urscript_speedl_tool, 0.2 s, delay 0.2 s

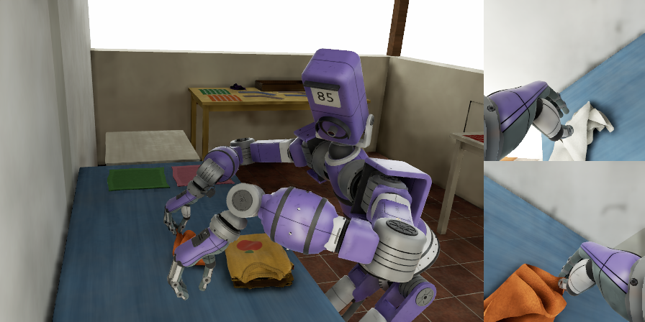R -178 682 1264, 1 100 0, -99 1 -12, 0, tips 15 42 123, 20 57 126, 4 55 125, -13 50 122. L -78 548 776, 0 100 0, 96 0 26, 24, tips 15 -27 124, 21 -66 125, 4 -66 125, -13 -67 122. Base. Camera 1560, 1 32 95, 100 -5 0

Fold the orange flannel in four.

speedl(in_tool([0.000, 0.000, 0.000, 0.00, 0.00, 0.00]), a=5) # right
rq_move(255) # right
set_thumb([0.000, 0.000, 0.000]) # right
set_index([0.000, 0.000, 0.000]) # right
set_middle([0.000, 0.000, 0.000]) # right
set_ring([0.000, 0.000, 0.000]) # right
speedl(in_tool([0.000, 0.000, 0.000, 0.00, 0.00, 0.00]), a=5) # left
rq_move(191) # left
set_thumb([0.000, 0.000, 0.000]) # left
set_index([0.000, 0.000, 0.000]) # left
set_middle([0.000, 0.000, 0.000]) # left
set_ring([0.000, 0.000, 0.000]) # left
set_base([0.000, 0.000, 0.00])
